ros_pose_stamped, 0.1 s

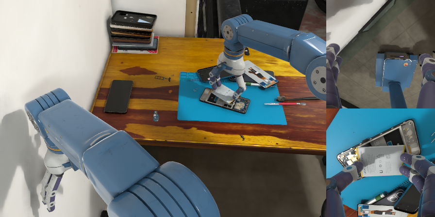R 705 -346 807, 2 0 -100, 100 6 2, 60, tips 0 -37 146, 12 39 147, -12 39 147. L 659 225 885, 0 0 -100, 0 -100 0, 126, tips 0 75 145, 12 -74 147, -12 -74 147. Camera 220 331 1533, 54 -45 -71, -65 -76 -1
right_pose: {position: {x: 0.7052, y: -0.3463, z: 0.8068}, orientation: {x: 0.685, y: 0.729, z: 0.006, w: 0.006}}
right_gripper: {position: 0.0598}
right_thumb: {thumb_x: 0.0000, thumb_y: -0.0375, thumb_z: 0.1456}
right_index: {index_x: 0.0115, index_y: 0.0395, index_z: 0.1468}
right_middle: {middle_x: -0.0115, middle_y: 0.0395, middle_z: 0.1467}
left_pose: {position: {x: 0.6593, y: 0.2248, z: 0.8850}, orientation: {x: 1.000, y: 0.000, z: -0.002, w: 0.000}}
left_gripper: {position: 0.1261}
left_thumb: {thumb_x: 0.0000, thumb_y: 0.0751, thumb_z: 0.1454}
left_index: {index_x: 0.0115, index_y: -0.0741, index_z: 0.1465}
left_middle: {middle_x: -0.0115, middle_y: -0.0741, middle_z: 0.1465}

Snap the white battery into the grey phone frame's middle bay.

right_pose: {position: {x: 0.7117, y: -0.3377, z: 0.8015}, orientation: {x: 0.566, y: 0.825, z: 0.006, w: 0.003}}
right_gripper: {position: 0.0452}
right_thumb: {thumb_x: 0.0000, thumb_y: -0.0117, thumb_z: 0.1387}
right_index: {index_x: 0.0115, index_y: 0.0194, index_z: 0.1428}
right_middle: {middle_x: -0.0115, middle_y: 0.0194, middle_z: 0.1427}
left_pose: {position: {x: 0.6595, y: 0.2249, z: 0.8850}, orientation: {x: 1.000, y: 0.000, z: -0.001, w: 0.000}}
